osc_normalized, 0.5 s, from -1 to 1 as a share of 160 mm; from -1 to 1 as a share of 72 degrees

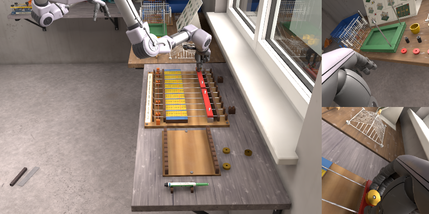R 485 -375 48, 0 -3 -100, 87 50 -1, 27, tips 15 26 124, 22 69 126, 5 68 125, -11 40 66, -27 38 59. L 487 386 190, 0 0 -100, -100 0 0, 96, tips 15 12 123, 26 -105 124, 5 -106 125, -16 -106 122, -40 -102 103. Base. Camera -790 -1170 743, 65 54 -53, 63 -77 -1

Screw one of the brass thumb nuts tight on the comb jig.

[-0.003, -0.005, -0.002, 0.003, 0.001, 0.784, 0.42, 0.000, 0.000, 0.000, 0.000, 0.000, 0.000, 0.000, 0.000, 0.000, 0.000, 0.000, 0.000, 0.000, 0.000, 0.000, 0.000, 0.000, 0.000, 0.000, 0.000, 0.000, -1.00, 0.000, 0.000, 0.000, 0.000, 0.000, 0.000, 0.000, 0.000, 0.000, 0.000, 0.000, 0.000, 0.000, 0.000, 0.000, 0.000, 0.000, 0.000]
